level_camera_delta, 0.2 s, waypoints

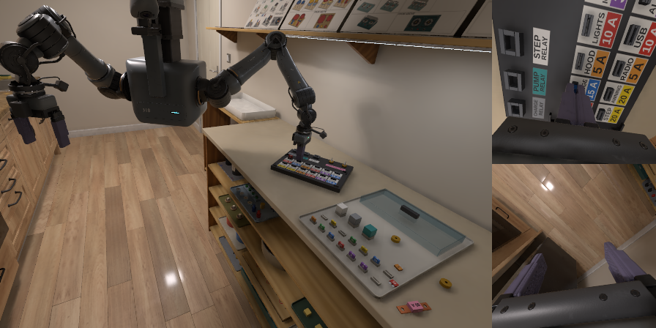R -536 293 635, 0 100 0, 99 0 -13, 94. L 281 521 1062, 0 100 0, -55 0 -83, 4. Base. Camera 572, 2 47 88, 100 -5 0

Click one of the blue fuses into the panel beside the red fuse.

R499500500 L501508500500500499496 B500500500
